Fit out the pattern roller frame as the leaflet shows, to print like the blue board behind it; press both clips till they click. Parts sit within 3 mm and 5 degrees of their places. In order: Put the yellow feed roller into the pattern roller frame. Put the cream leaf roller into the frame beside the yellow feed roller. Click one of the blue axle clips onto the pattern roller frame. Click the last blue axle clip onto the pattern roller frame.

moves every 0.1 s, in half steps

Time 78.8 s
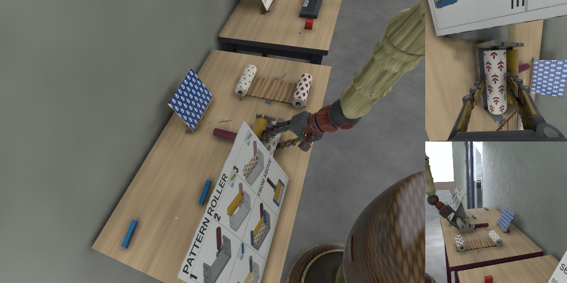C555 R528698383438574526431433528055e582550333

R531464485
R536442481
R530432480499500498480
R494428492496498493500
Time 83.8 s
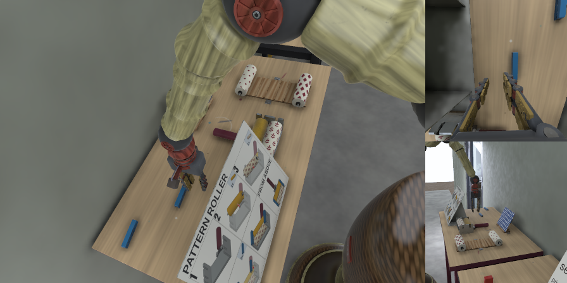C555 R462693342500600500405500532035e513535318

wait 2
R499500498
R483502498
R463504496
R447506495
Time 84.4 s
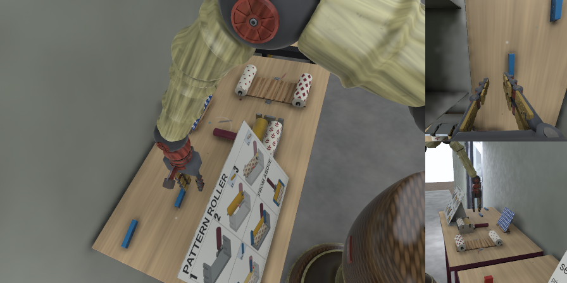C555 R458693342500600500405500532035e511538317

R437504495
R448504496
R466504497
R486502499
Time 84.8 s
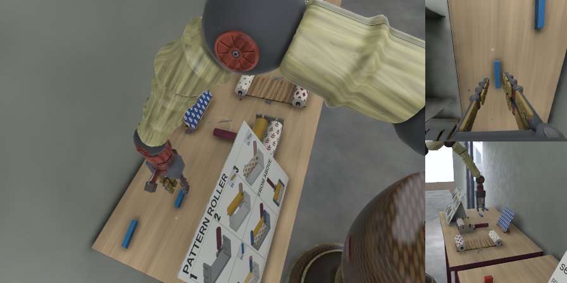C555 R447694341501600500405501532035e507544316

R497500500
hold
hold
R503516500
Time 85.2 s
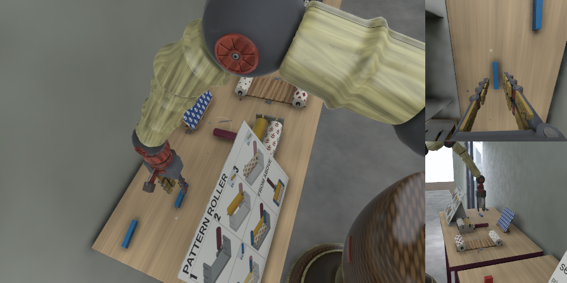C555 R446694341500600500405500532035e507544315

R504530499
R504538499
R502536499
R504534499
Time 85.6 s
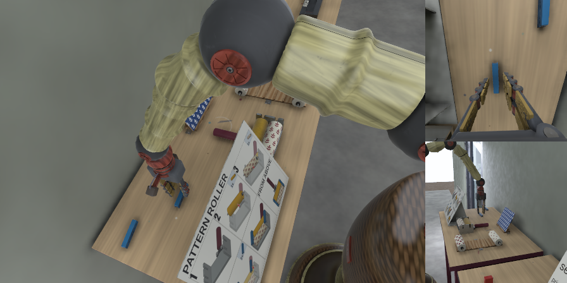C555 R446701341500600500405500532035e505549316

R502524499
R502512499
hold
R503500500
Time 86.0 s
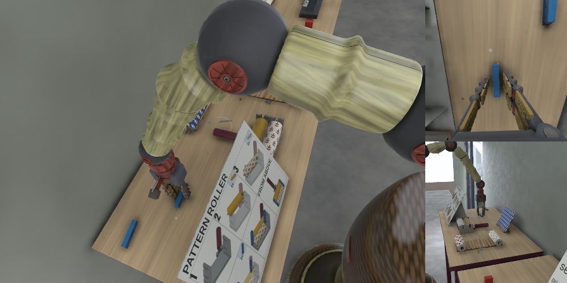C555 R446705341500600500405500532035e504552317

hold
R503502500498500501471
hold
R502500499500500500500
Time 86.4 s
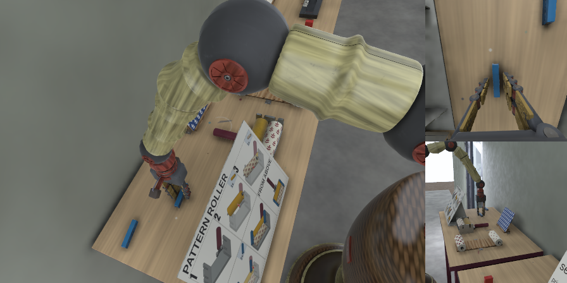C555 R446705341500600500405500532035e505552317

hold
hold
hold
hold
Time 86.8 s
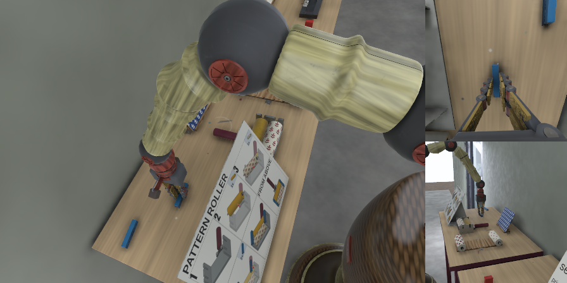C555 R446705341500600500405500532015e505552317

hold
hold
hold
hold
hold
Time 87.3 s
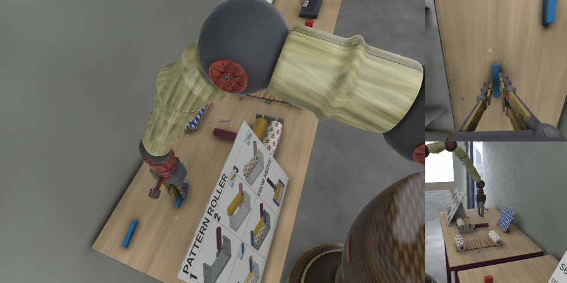C555 R446705341500600500405500532015e505552317

R503476500
R505448503
R516424513
R531418522500498500500
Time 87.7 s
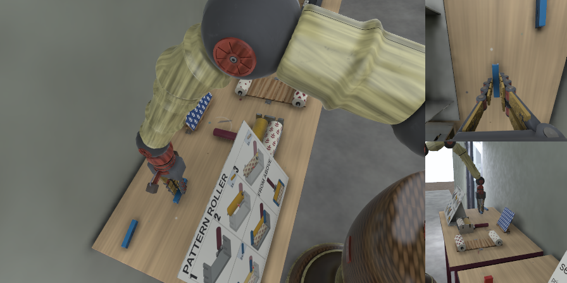C555 R447695342499600500405499532015e508543317

R536434528500486500500
R540462530499474498500
R547478539500466497500
R558480548502462499500
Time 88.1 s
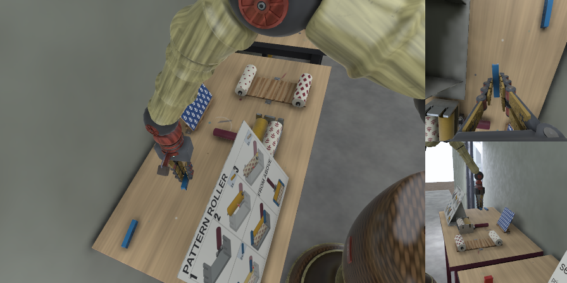C555 R456684349499600500401499516015e515533320

R567478554500462500500
R572478557500464500500
R572478560502462499500
R571478558500462497500
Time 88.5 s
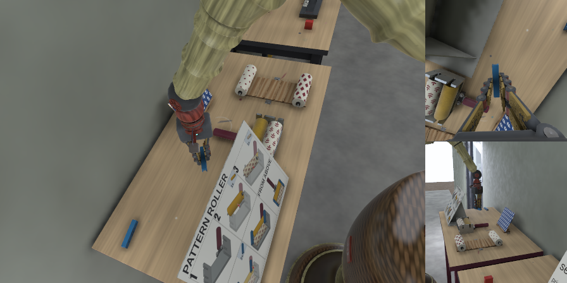C555 R469680360499600500400499490015e525527327

R568480555500462497500
R567482554502462499500
R567486551502462499500
R566486549502462499500
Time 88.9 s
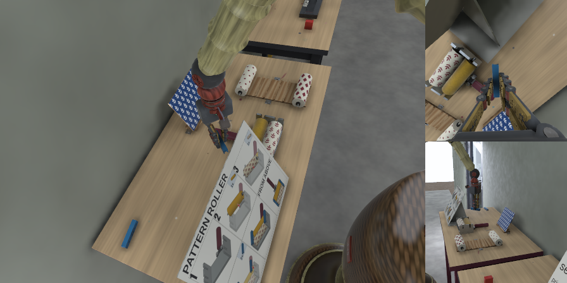C555 R485675374499600500409499459015e534522334

R569490550502462499500
R571490553500464500500
R577494556500464500500
R584498558502462499500
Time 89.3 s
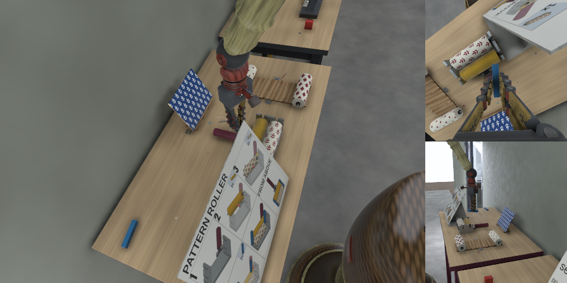C555 R501673387499600499424499435015e544520341

R584502558502462499500
R580506554502462499500
R573510549502462499500
R567512544502464499500
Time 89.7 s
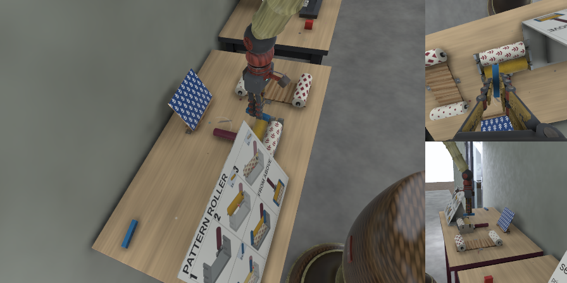C555 R516674398499600499443499418015e553520349

R558518536502470499500
R546526527502478499500
R530534517502488499500
R515536509
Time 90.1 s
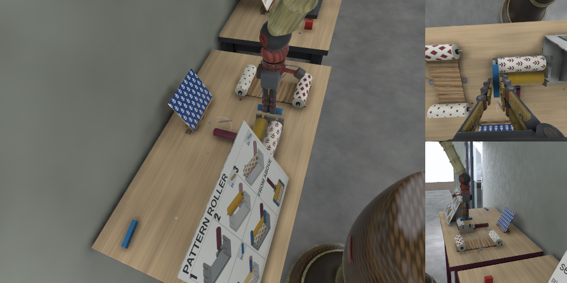C555 R528679406500600499461499408015e558524355

R506522501
hold
R500498497
hold
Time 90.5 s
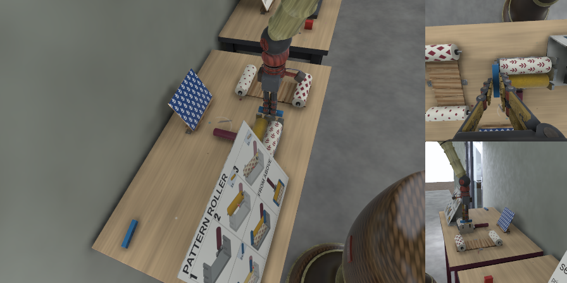C555 R529682406500600500461500408015e558526356

hold
hold
hold
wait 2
R500512497
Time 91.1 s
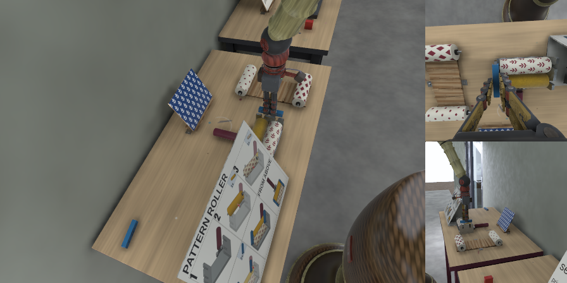C555 R529682406500600500461500408015e558526356

R499524498
R499528498
R500524497
R503522495
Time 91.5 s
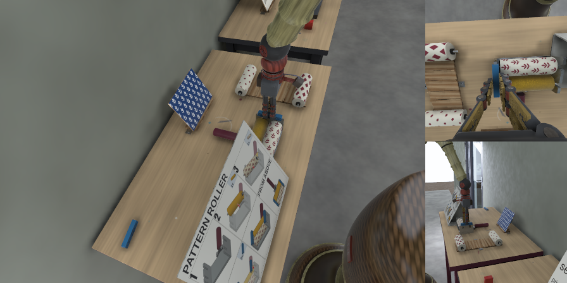C555 R528688406500600500461500408015e556530358

R502522496
R502524499
R502532496
R503532497
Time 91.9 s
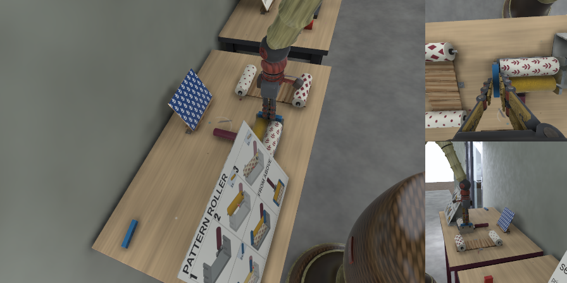C555 R528689406500600500461500408015e556532359

hold
hold
R502520496
R502508496
R502502496
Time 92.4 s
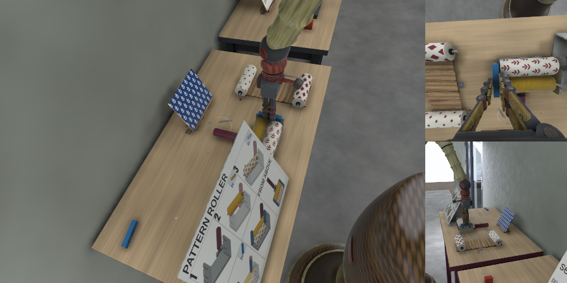C555 R528689406500600500461500408015e556532358

R502496496
R502494496
hold
hold
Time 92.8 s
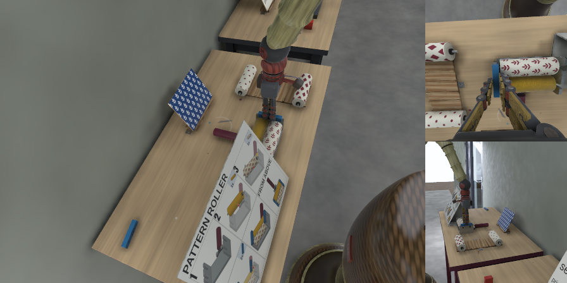C555 R528689406500600500461500408015e556531358

R500494497500500500511
hold
hold
hold
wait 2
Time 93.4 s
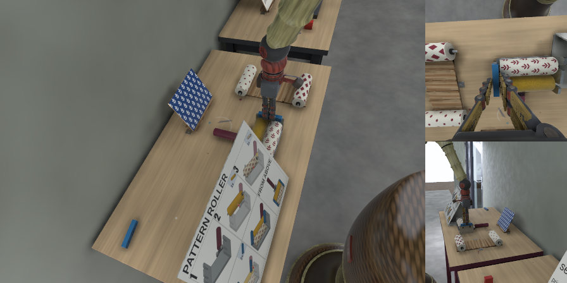C555 R528688406500600500461500408023e556531358

hold
hold
hold
R503500497
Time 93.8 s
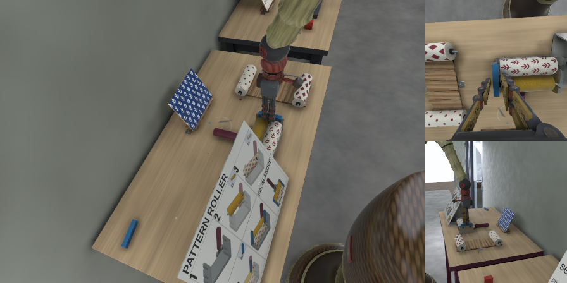C555 R528688406500600500461500408026e556531358

hold
hold
hold
R500476497
R496452495500500500510
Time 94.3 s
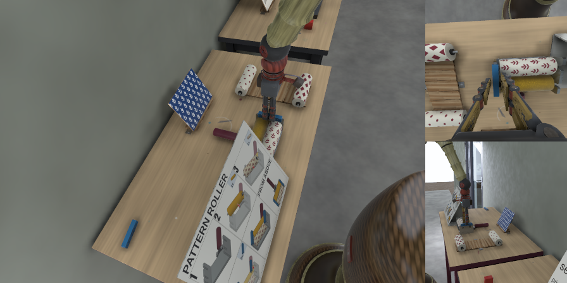C555 R528686406500600500461500408026e556529357

R480438485498504501500
R460446470496512498500
R436468459493520495500
R417492452491526495500
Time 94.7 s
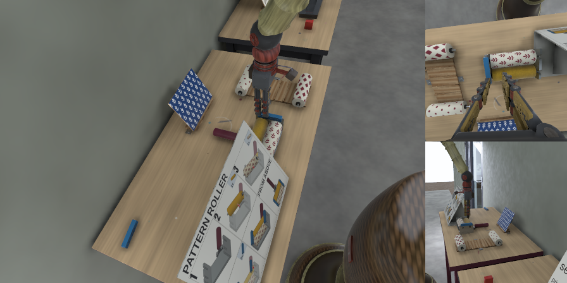C555 R522675402501600498456499410029e553523350

R409504445489530496500
R406506442490530498500
R409508440490528498500
R411508438492526496500
